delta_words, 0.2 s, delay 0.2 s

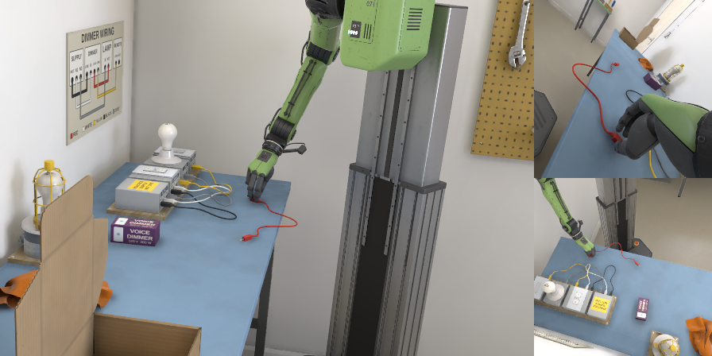R 27 679 1998, -17 99 1, -43 -6 -90, 14, tips 14 33 124, 24 62 125, 6 61 125, -10 43 56. Base. Camera 701, 3 30 95, 100 -9 0

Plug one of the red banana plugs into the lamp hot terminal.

R left 1 up 36 near 3 tipnear 1 cw 6 tipright 11 open 8t501495500i500502500m500504500r500497509 B500500500
